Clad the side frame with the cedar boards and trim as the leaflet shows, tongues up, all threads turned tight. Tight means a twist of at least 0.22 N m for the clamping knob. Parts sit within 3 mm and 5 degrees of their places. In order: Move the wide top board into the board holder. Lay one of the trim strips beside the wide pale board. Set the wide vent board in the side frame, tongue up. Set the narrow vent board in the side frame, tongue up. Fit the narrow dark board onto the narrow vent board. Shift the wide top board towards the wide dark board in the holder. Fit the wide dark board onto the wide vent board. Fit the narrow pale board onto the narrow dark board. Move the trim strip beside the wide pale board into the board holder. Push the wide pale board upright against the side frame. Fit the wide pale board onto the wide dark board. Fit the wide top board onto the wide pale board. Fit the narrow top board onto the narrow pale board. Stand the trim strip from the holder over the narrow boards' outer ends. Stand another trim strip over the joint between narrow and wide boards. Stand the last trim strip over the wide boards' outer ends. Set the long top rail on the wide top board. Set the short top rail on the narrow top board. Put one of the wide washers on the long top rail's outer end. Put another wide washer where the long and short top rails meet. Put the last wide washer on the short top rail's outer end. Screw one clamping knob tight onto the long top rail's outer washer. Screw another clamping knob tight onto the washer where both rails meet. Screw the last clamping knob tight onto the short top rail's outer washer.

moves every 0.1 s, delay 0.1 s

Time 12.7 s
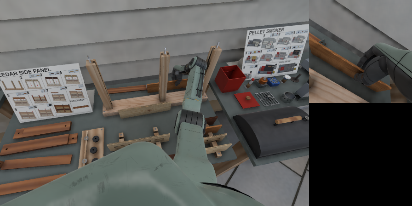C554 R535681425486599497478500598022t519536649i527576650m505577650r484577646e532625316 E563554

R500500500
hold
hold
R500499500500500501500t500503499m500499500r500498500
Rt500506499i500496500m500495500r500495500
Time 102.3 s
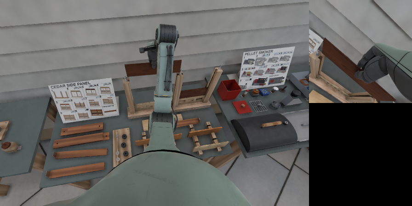C555 R498636411499600500474500597003t520543649i527567650m506563650r484561645e507634318 E510555

R501505500499496499500
R500505500499496500500
R500505500500497500500
R500509499
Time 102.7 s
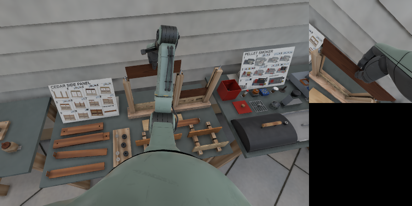C555 R498638411501600499469501595003t520543649i527567650m506563650r484561645e507634318 E510555

R500511499
R498508499
R497503500
R498503500500500501500
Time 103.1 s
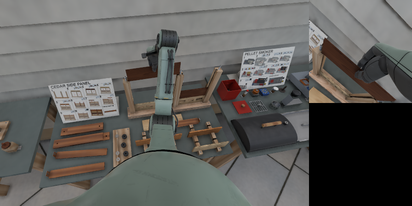C555 R498642411501600499468501595003t520543649i527567650m506563650r484561645e507636316 E510555

R501504500499500502500
R502505500499500502500
R502506500500500502500
R501510500
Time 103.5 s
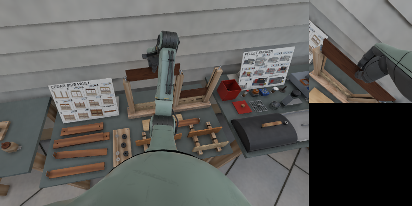C555 R498644411498600498468501595003t520543649i527567650m506563650r484561645e507637315 E510555

R500513500
R500509500
hold
hold
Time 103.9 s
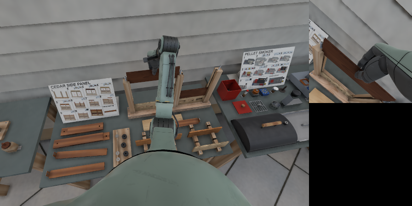C555 R498648411498600498468501595003t520543649i527567650m506563650r484561645e508638314 E510555

hold
R500511499
R500525499
R500539500
R500547500
